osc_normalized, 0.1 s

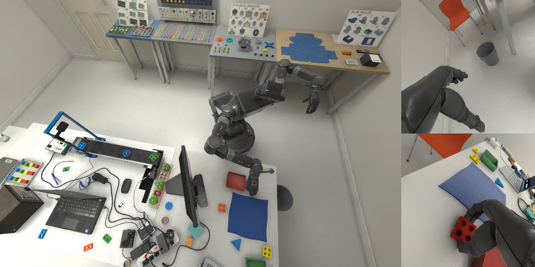R 634 -295 15, 0 0 -100, 87 -49 0, 47, tips 15 14 124, 24 77 125, 6 76 125, -10 42 56, -22 41 52. L 248 472 73, 0 0 -100, -91 42 0, 96, tips 15 12 123, 21 -106 124, 4 -106 125, -13 -107 122, -28 -104 102. Base. Camera 659 -655 1163, -44 16 -88, 39 92 -3

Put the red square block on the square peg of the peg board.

[-0.002, 0.000, 0.084, 0.000, 0.000, 0.000, 0.31, 0.000, 0.000, 0.000, 0.000, 0.000, 0.000, 0.000, 0.000, 0.000, 0.000, 0.000, 0.000, 0.000, 0.000, 0.000, 0.000, 0.000, 0.000, 0.000, 0.000, 0.000, -1.00, 0.000, 0.000, 0.000, 0.000, 0.000, 0.000, 0.000, 0.000, 0.000, 0.000, 0.000, 0.000, 0.000, 0.000, 0.000, 0.000, 0.000, 0.000]
